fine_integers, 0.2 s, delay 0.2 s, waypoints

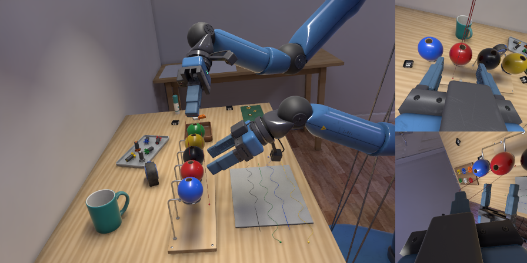R 664 200 322, 19 77 -61, -20 -58 -79, 0. L 626 210 191, 87 -6 -48, -7 -100 0, 68. Camera 641 879 591, 2 -90 -43, -99 3 -11
66408,20024,32191,-22084,3336,-993,0,62612,21025,19110,26752,-882,15758,6800

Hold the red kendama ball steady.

66347,20019,32260,-22084,3337,-993,41,62646,21075,19095,26752,-880,15759,6800
